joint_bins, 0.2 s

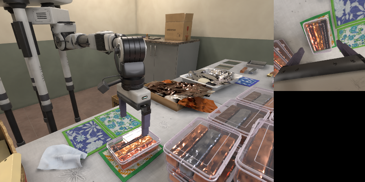R joints 31 93 91 40 -93 -91 -110, 677 -545 869, -1 -1 -100, -62 78 0, 110. Torso joints 587. Camera 715 -956 1155, -5 91 -40, 100 5 -2

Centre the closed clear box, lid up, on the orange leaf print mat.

done
